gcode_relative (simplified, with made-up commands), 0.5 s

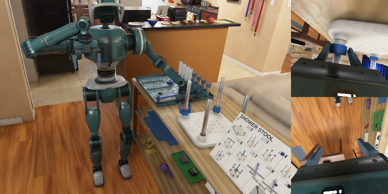R 377 -178 478, 0 0 -100, 0 100 0, 110. L 384 457 76, 77 -25 -59, 30 95 -1, 56. Base. Camera 1525 -317 909, -81 33 -48, 36 93 4

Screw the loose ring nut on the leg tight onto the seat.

T2 G91 G1 X28.6 Y-15.7 Z-2.1 A-0.8 B-3.7 C0.4 S55.5
